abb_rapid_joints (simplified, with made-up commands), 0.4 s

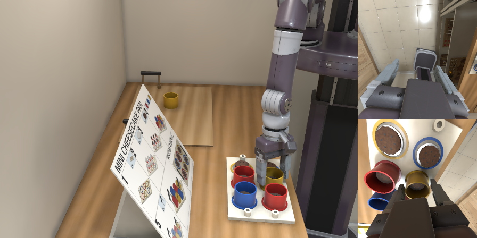R joints 4 43 43 78 23 12 110, 459 -199 905, 9 8 -99, -69 73 0, 68. L joints 4 26 15 105 0 34 -4, 442 213 1093, 0 0 -100, 0 -100 0, 94. Torso joints 862. Base. Camera 1437 -150 1594, -84 -28 -47, -32 95 0
T_ROB_R: MoveAbsJ [4.1,43.1,42.7,78.1,22.8,12.3,110.5], v10, fine, tool0;
T_ROB_R: g_MoveTo 67.7;
T_ROB_L: MoveAbsJ [3.6,26.2,15.3,104.8,-0.1,33.7,-3.5], v10, fine, tool0;
T_ROB_L: g_MoveTo 94.0;
Set_torso [861.9];
Set_base [0.0,0.0,0.0];

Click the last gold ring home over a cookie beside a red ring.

T_ROB_R: MoveAbsJ [4.1,41.4,42.1,79.8,21.8,12.8,111.4], v20, fine, tool0;
Set_base [-0.1,0.0,0.0];
